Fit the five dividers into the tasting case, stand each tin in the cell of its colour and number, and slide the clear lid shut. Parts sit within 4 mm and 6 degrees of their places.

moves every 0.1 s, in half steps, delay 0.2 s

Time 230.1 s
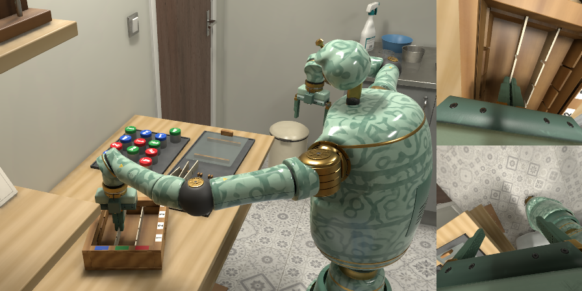C529 R588709681500600500581500441110e659663696 L429733548499600501600501501002e488674504

hold
hold
L500500500500500500524
hold
hold
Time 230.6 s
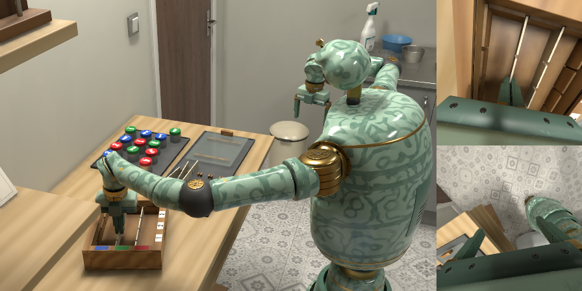C529 R588709681500600500581500441110e659663696 L429734548499600501600501501002e488675504

hold
L501484498
L501458498
L504434508500502500500
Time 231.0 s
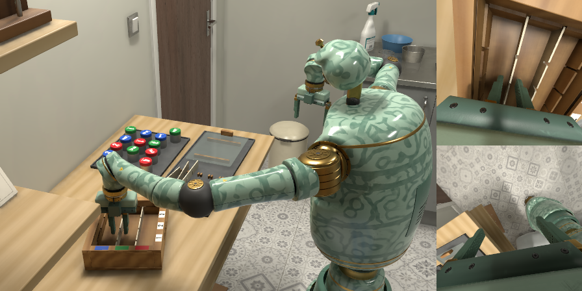C529 R588709681500600500581500441110e659663696 L429734548499600501600501501026e488675504

L511420525500504500500
L522436552500510500500e493466520
L533476582500518500500
L541506604500522500500
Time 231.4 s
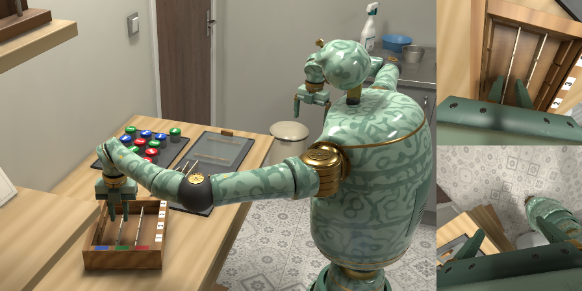C529 R588709680500600500581500441110e659663696 L430722550499600501600501500026e487670505

L544514610500522500500
L544512610501522498500
L544510610501522498500
L543512608500522500500
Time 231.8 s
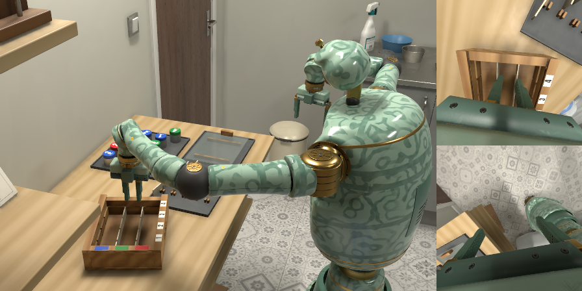C529 R588709681500600500581500441110e659663696 L438720571499600501599501485026e486669515

L543514608500522500500
L542512605500522500500
L542510603503522500500
L536508588503518500500
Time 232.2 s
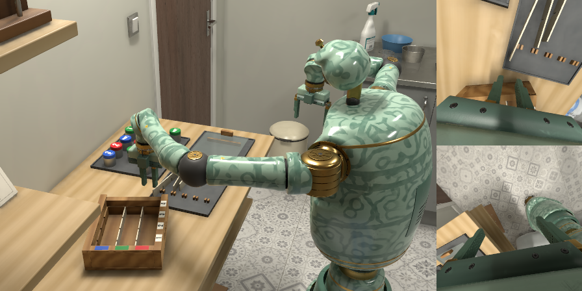C529 R588709681500600500581500441110e659663696 L447722592500600501595500470026e486670533

L526506563502512501500
L515504536502508501500
L505502512
hold
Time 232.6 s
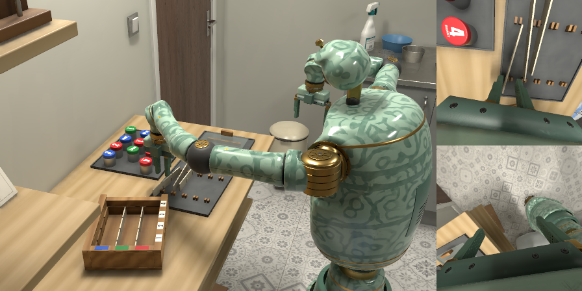C529 R588709681500600500581500441110e659663696 L456725614501600502590500456026e491672550

L501498498500500500500
hold
hold
L495518496500502500500
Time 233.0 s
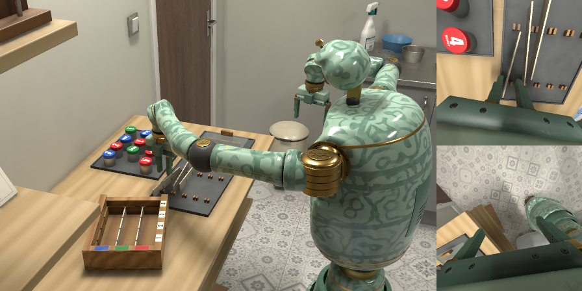C529 R588709681500600500581500441110e659663696 L457725616501600502589500454026e492672551

L494536492498502499500
L495544493e503516505
L497542497
L501528498
